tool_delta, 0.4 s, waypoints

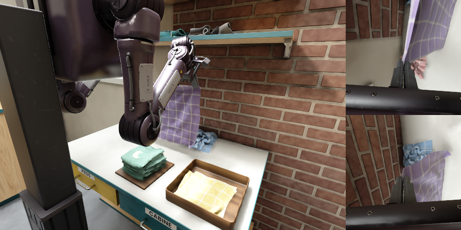R 108 125 815, 36 76 54, -42 65 -63, 2. L -183 127 1012, 37 77 53, -43 64 -63, 2. Base. Camera 530, 0 32 95, 100 -1 0

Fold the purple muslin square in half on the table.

R500503499499500500499 L499501498501499500498 B492607499
